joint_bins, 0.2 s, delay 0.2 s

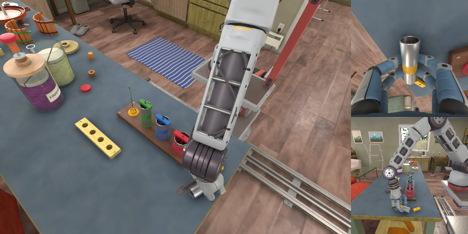R joints -21 45 99 12 49 120, 771 227 23, -25 8 -97, -31 -95 0, 24, tips 19 -19 146, 18 21 147, -18 21 146, -18 -20 146. Torso joints 391. Camera 1034 262 623, -52 -37 -77, -64 77 6

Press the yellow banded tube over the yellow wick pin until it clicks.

130 104 145 114 120 127 19 128 128 128 128 128 128 128 128 128 128 128 128 128
